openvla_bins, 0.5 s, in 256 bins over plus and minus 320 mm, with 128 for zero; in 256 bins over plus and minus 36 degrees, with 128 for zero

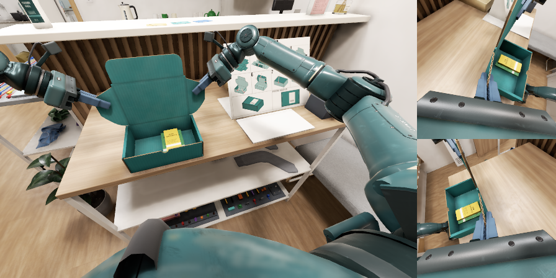R -40 -166 523, -74 53 41, -10 -69 72, 2. L -310 -105 460, 61 20 77, 55 58 -59, 2. Base. Head -18 44. Camera 1237, 0 -72 -70

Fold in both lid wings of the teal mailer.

128 131 125 129 178 176 1 131 130 125 128 81 82 0 128 128 128 128 128
